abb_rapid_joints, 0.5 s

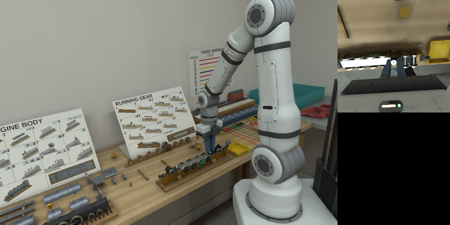R joints 54 3 140 0 37 -3, 239 -251 937, 0 0 -100, -78 -63 0, 15. Torso joints 466. Base. Camera 289 590 1403, 13 -94 -33, -99 -11 -9
MoveAbsJ [54.5,2.7,140.4,-0.1,37.0,-3.3], vmax, fine, tool0;
g_MoveTo 15.0;
Set_torso [465.7];
Set_base [0.0,0.0,0.0];

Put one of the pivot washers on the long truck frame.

MoveAbsJ [54.5,3.5,140.8,-0.1,35.9,-3.3], vmax, fine, tool0;
g_MoveTo 0.4;
Set_base [0.1,0.0,0.0];
